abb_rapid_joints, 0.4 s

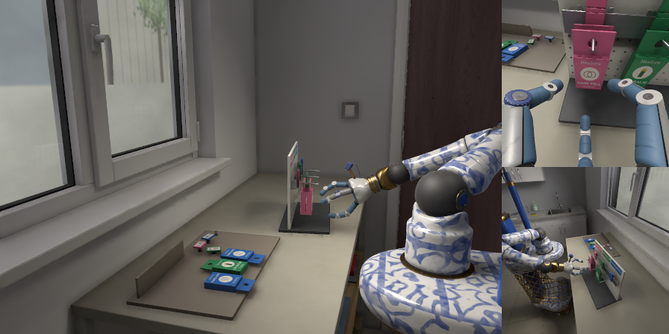R joints 131 71 70 119 5 25 17, 367 -341 942, 89 18 -42, -1 -91 -42, 75, tips 0 -46 147, 40 23 147, -39 23 146. Torso joints 528. Base. Camera 174 983 1351, 32 -92 -21, -95 -33 -2
MoveAbsJ [131.0,71.1,69.9,119.4,5.4,25.3,17.5], vmax, fine, tool0;
g_MoveTo 75.4;
Set_thumb [0.0,-45.8,146.5];
Set_index [40.0,23.0,146.6];
Set_middle [-39.2,22.5,146.3];
Set_torso [528.1];
Set_base [0.0,0.0,0.0];

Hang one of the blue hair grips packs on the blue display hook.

MoveAbsJ [132.1,63.9,74.2,118.4,-0.2,40.2,17.0], vmax, fine, tool0;
g_MoveTo 75.6;
Set_thumb [0.0,-45.9,146.1];
Set_middle [-39.2,22.5,146.4];
Set_torso [527.0];
Set_base [-0.1,-0.2,0.0];
